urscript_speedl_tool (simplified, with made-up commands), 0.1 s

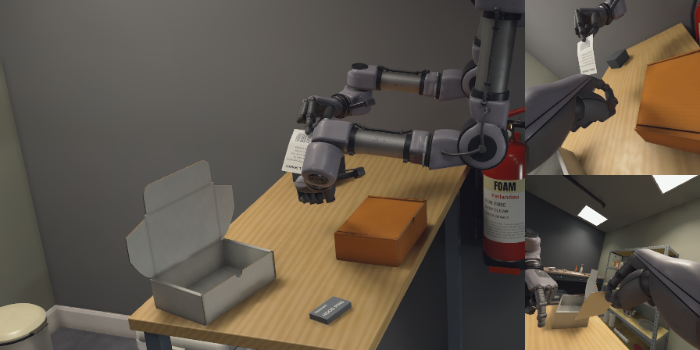R 55 563 1857, -44 55 -71, -65 -74 -16, 0, tips 14 40 123, 21 49 125, 5 45 63, -12 43 56, -28 40 51. L 70 693 1641, 4 97 22, 16 21 -96, 0, tips 32 -78 94, 26 -110 121, 5 -40 64, -11 -38 59, -27 -36 54. Base. Camera 1665, -4 34 94, 99 11 0

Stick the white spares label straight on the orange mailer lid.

right: speedl(in_tool([0.000, 0.000, 0.000, 0.00, 0.00, 0.00]), a=5)
right: rq_move(255)
right: set_thumb([0.000, 0.000, 0.000])
right: set_index([0.000, 0.000, 0.000])
right: set_middle([0.000, 0.000, 0.000])
right: set_ring([0.000, 0.000, 0.000])
right: set_little([0.000, 0.000, 0.000])
left: speedl(in_tool([0.000, 0.000, 0.000, 0.00, 0.00, 0.00]), a=5)
left: rq_move(255)
left: set_thumb([0.000, 0.000, 0.000])
left: set_index([0.000, 0.000, 0.000])
left: set_middle([0.000, 0.000, 0.000])
left: set_ring([0.000, 0.000, 0.000])
left: set_little([0.000, 0.000, 0.000])
set_base([-0.271, -0.014, 0.13])
